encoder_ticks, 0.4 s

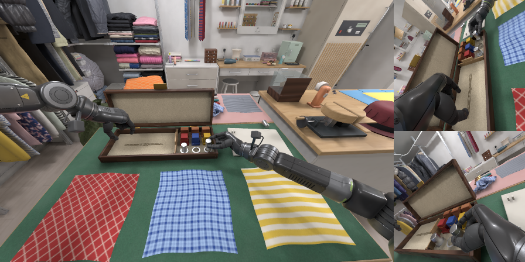R joints 66 54 -71 104 58 -9 89, 575 -86 863, 9 95 -31, 100 -9 3, 12, tips 15 27 125, 15 63 126, 7 44 69, -10 41 61, -22 40 55. L joints -30 136 29 96 -39 33 136, 569 259 927, 15 10 -98, -57 82 -1, 26, tips 15 -19 124, 15 -75 125, 6 -43 74, -10 -40 66, -21 -39 59. Torso joints 178. Base. Head -3 30. Camera 170 -4 1269, 77 -4 -64, -5 -100 1
2796,2659,1236,3231,2705,1948,3058,12,15,27,125,15,63,126,7,44,69,-10,41,61,-22,40,55,1702,3590,2375,3139,1608,2418,3594,26,15,-19,124,15,-75,125,6,-43,74,-10,-40,66,-21,-39,59,178,0,0,2048,2015,2390

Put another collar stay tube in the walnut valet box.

2662,2622,1397,3262,2575,1860,3149,0,16,34,124,16,57,125,7,44,69,-10,41,61,-21,40,56,1702,3590,2375,3139,1607,2418,3594,25,15,-19,124,15,-75,125,6,-43,74,-10,-41,66,-21,-39,60,178,0,0,2048,2015,2390
